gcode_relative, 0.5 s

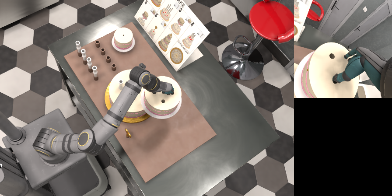R 579 -98 290, 3 -2 -100, 83 -55 4, 38, tips 13 4 105, 13 73 105, 6 38 53. Base. Camera 129 -463 1570, 27 28 -92, 83 -54 8

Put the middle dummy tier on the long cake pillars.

G91 G1 X-35.9 Y85.8 Z43.2 A0.0 B0.0 C-6.2 S22.8
